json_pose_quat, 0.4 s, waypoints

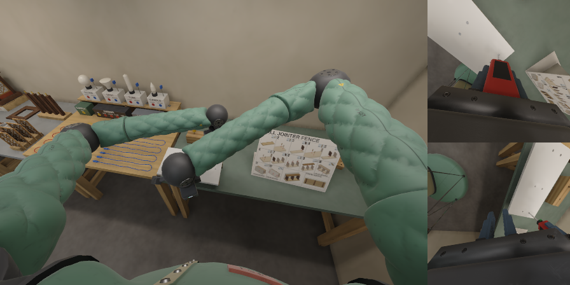R 420 113 313, 26 0 -97, 89 39 24, 18. L 663 26 268, 8 -1 -100, 43 -90 4, 42. Base. Camera 141 8 870, 67 4 -74, 7 -100 0
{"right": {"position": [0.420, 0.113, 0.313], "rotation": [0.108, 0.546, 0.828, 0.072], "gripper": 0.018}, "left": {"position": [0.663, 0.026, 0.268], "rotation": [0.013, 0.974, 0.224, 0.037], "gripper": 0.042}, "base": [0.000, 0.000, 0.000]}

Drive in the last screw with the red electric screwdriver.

{"right": {"position": [0.422, 0.113, 0.312]}, "left": {"position": [0.664, 0.027, 0.279], "rotation": [0.012, 0.975, 0.216, 0.042], "gripper": 0.032}}
